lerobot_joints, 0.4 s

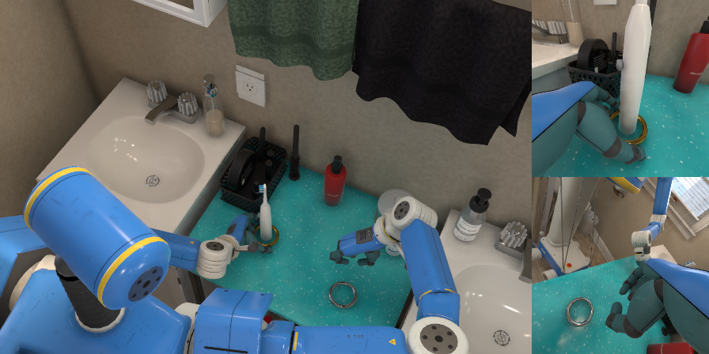R joints 39 89 -53 99 129 -74 -95, 434 -358 914, 0 0 -100, -26 97 0, 8, tips 18 30 106, 18 64 107, 6 44 74. L joints 40 17 -77 97 -13 -76 141, 509 -112 772, 36 -57 -74, -85 -53 -1, 53, tips 18 -1 124, 16 -93 125, 6 -44 64. Torso joints 604. Camera -207 -388 2207, 52 19 -83, 33 -95 -1
{"right_j1.pos": 39.4, "right_j2.pos": 89.2, "right_j3.pos": -52.7, "right_j4.pos": 99.5, "right_j5.pos": 128.8, "right_j6.pos": -74.5, "right_j7.pos": -95.5, "right_grip.pos": 9, "right_thumb_x.pos": 17.8, "right_thumb_y.pos": 30.3, "right_thumb_z.pos": 106.3, "right_index_x.pos": 17.9, "right_index_y.pos": 63.8, "right_index_z.pos": 107.4, "right_middle_x.pos": 6.5, "right_middle_y.pos": 43.5, "right_middle_z.pos": 73.9, "left_j1.pos": 39.5, "left_j2.pos": 17.4, "left_j3.pos": -77.0, "left_j4.pos": 97.1, "left_j5.pos": -12.6, "left_j6.pos": -75.6, "left_j7.pos": 140.6, "left_grip.pos": 55, "left_thumb_x.pos": 17.5, "left_thumb_y.pos": -0.7, "left_thumb_z.pos": 124.4, "left_index_x.pos": 16.1, "left_index_y.pos": -92.8, "left_index_z.pos": 125.5, "left_middle_x.pos": 6.2, "left_middle_y.pos": -44.5, "left_middle_z.pos": 64.5, "t1.pos": 603.9}

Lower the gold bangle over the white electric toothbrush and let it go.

{"right_j1.pos": 39.4, "right_j2.pos": 89.2, "right_j3.pos": -52.7, "right_j4.pos": 99.5, "right_j5.pos": 128.8, "right_j6.pos": -74.5, "right_j7.pos": -95.4, "right_grip.pos": 8, "right_thumb_x.pos": 17.7, "right_thumb_y.pos": 30.6, "right_thumb_z.pos": 106.0, "right_index_x.pos": 17.8, "right_index_y.pos": 63.5, "right_index_z.pos": 107.3, "right_middle_x.pos": 6.5, "right_middle_y.pos": 43.6, "right_middle_z.pos": 74.1, "left_j1.pos": 39.4, "left_j2.pos": 18.1, "left_j3.pos": -76.8, "left_j4.pos": 98.3, "left_j5.pos": -12.4, "left_j6.pos": -76.2, "left_j7.pos": 140.2, "left_grip.pos": 67, "left_thumb_x.pos": 14.5, "left_thumb_y.pos": 9.3, "left_thumb_z.pos": 123.4, "left_index_x.pos": 14.7, "left_index_y.pos": -100.0, "left_index_z.pos": 125.4, "left_middle_x.pos": 6.2, "left_middle_y.pos": -43.8, "left_middle_z.pos": 74.5, "t1.pos": 603.9}
